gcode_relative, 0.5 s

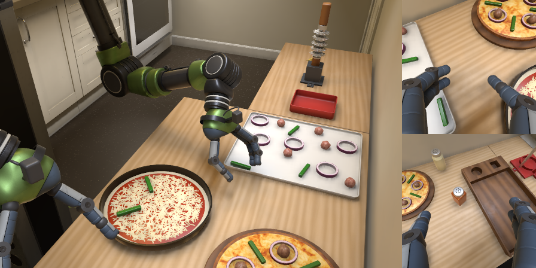R 472 -453 1027, 58 -35 -74, -42 -90 10, 126, tips 0 -75 146, 12 74 147, -12 74 147. L 619 -13 871, 58 -31 -75, -57 -81 -10, 63, tips 0 41 145, 12 -39 147, -12 -39 147. Base. Camera 741 -688 1439, -26 78 -57, 95 32 0

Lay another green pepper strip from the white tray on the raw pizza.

T2 G91 G1 X90.5 Y70.9 Z-11.7 A-0.1 B-0.2 C6.0 S63.0
